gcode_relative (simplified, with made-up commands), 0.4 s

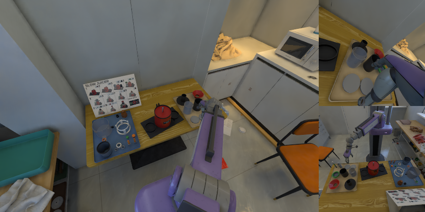R 522 -387 876, 0 0 -100, 92 -39 0, 91, tips 15 -6 122, 24 100 120, 6 101 123, -9 31 78, -18 32 70. Base. Head -20 49. Camera 29 143 1672, 62 -23 -75, -35 -94 0

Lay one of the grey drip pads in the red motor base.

G91 G1 X15.5 Y9.7 Z-80.1 A0.0 B-0.4 C-3.5 S91.8
